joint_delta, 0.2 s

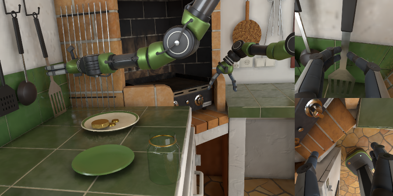R joints 8 7 84 41 -66 107, 582 -221 966, 15 2 -99, -59 -80 -11, 126, tips 0 -75 146, 12 74 147, -12 74 147. L joints 35 28 58 90 -27 1, 730 657 1179, 67 74 -9, 74 -67 0, 12, tips 0 15 144, 12 -14 146, -12 -13 147. Torso joints 838. Camera -376 878 1299, 82 -51 -25, -54 -84 -7

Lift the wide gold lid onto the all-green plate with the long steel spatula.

L492434677170457890488t500479489i500518492m500518492
